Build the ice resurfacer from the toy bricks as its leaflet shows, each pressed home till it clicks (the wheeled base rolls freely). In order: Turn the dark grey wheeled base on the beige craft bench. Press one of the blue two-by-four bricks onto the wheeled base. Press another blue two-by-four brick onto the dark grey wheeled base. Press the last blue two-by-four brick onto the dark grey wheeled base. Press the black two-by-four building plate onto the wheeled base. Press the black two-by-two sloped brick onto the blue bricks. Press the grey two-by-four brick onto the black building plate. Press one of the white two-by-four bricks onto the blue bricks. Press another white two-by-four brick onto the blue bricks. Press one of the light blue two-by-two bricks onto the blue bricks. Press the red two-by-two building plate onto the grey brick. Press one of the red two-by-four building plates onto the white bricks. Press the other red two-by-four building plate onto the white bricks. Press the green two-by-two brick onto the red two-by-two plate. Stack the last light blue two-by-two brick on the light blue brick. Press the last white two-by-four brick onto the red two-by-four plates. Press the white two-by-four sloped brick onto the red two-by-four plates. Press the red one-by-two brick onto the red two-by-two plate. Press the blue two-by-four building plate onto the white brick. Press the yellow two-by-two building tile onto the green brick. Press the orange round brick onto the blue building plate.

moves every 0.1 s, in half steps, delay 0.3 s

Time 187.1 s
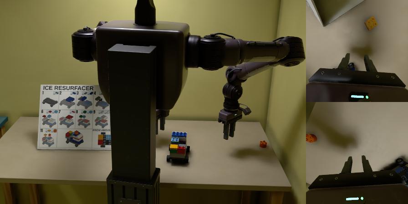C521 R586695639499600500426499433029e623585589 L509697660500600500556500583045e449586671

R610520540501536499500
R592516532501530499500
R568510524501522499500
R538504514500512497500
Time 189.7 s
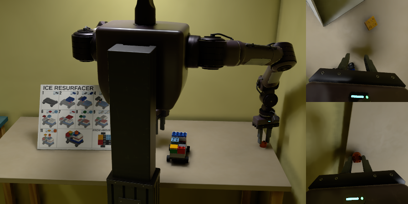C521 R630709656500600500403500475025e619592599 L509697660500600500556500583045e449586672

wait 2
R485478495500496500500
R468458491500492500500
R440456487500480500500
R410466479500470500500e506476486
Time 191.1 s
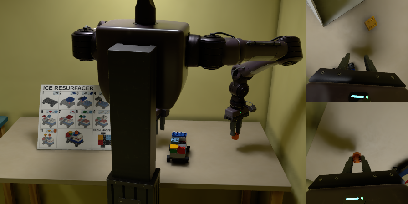C521 R592694648500600500423501436025e622585593 L509697660500600500556500583045e449585671

R396472478500466500500
R398472480500466500500e469494564 L499500499
R396472478499466501500e459492570
R396472478500466500500e453492576
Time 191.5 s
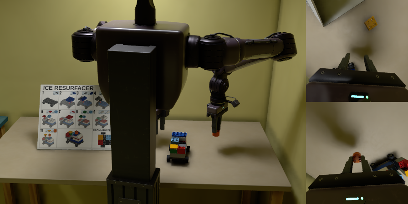C521 R569688644500600500443500418025e619583600 L509697660500600500556500583045e449586672

R396472478500466500500
R399474478500466500500
R416480482499472501500
R440488485499480501500
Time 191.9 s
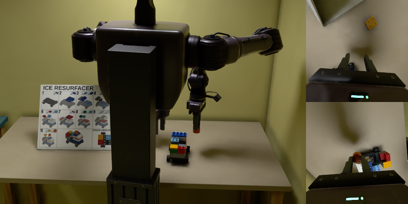C521 R547682639500600501467501406025e611581615 L509698660500600500556500583045e449586671

R468494491500490500500
hold
hold
hold
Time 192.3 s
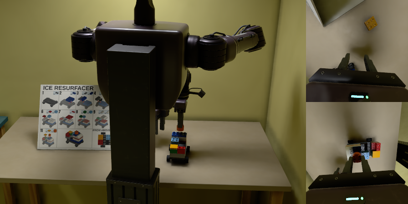C521 R530679636500600500485500401025e598581629 L509698660500600500556500583045e449586671

R499500499
hold
hold
hold
R499510499
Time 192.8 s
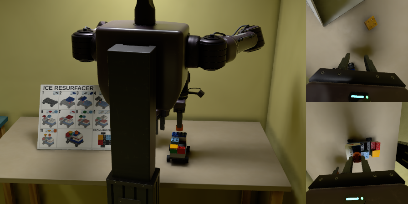C521 R530679636500600500485500401025e597582630 L509698660500600500556500583045e449586671

R499520499
R500518497
R499510496
R499504499
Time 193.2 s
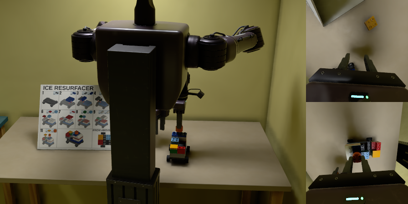C521 R530680636500600500485500401025e597582630 L509698660500600500556500583045e449586671

R499502499
R501500499
R503502497
R503506497
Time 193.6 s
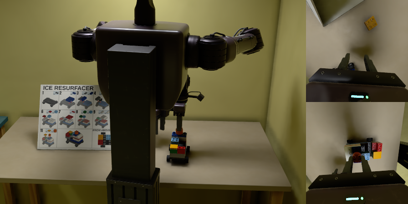C521 R530683636500600500485500401025e597584630 L509698660500600500556500583045e449586671

R500512497
R500518497e494506505
R500518497e491504505
hold
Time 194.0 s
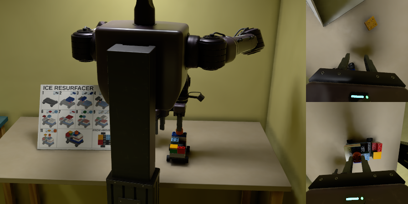C521 R530683636500600500485500401025e597584629 L509697660500600500556500583045e449586671

hold
R499508496
R499502496
hold
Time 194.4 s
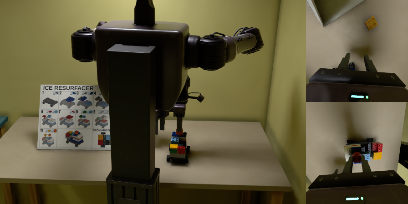C521 R530684636500600501485501401025e597584630 L509698660500600500556500583045e449586671

hold
hold
hold
hold
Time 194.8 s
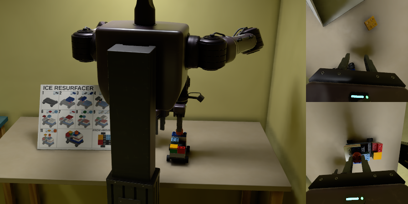C521 R530684636500600500485501401025e597584630 L509698660500600500556500583045e449586671

hold
R499500499500500500510
R499498499
hold
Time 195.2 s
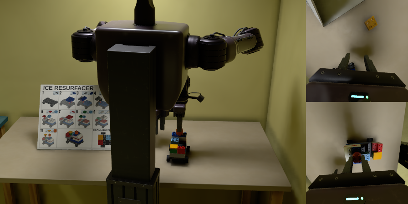C521 R530684636500600500485500401025e597584630 L509697660500600500556500583045e449586671

hold
hold
hold
hold
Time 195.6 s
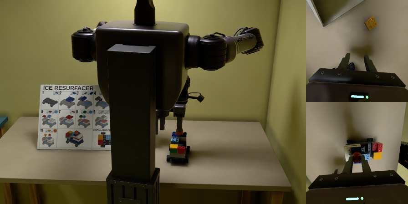C521 R530684636500600500485500401025e597584630 L509698660500600500556500583045e449586671

R500494497 L499500501500504500525
R501474499 L501500510500524500500
R508454503500494500535 L505498517500546500500
R543462518500470500500 L506498524500564500500
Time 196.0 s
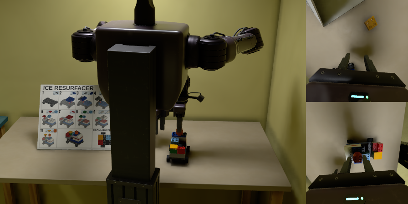C521 R530683636500600500485500401035e597584630 L509697660500600500556500583045e449586671

R579484533500444500500 L507498529500572500500
R597502541500430500500 L507500526500564500500
R599512543500428500500e546480444 L506498522501550499500e519478494
R581512535499440499500e529486460 L501498510500528500500e516486499
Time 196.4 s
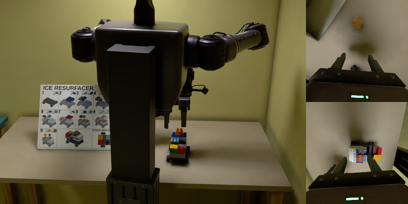C521 R535676638500600501495501400063e601579626 L510698664500600500579500561070e451583671

R555508525501458499500e515496475
R525502512501478499500
R506498500 L496498498501500499500
R499498499500498500500
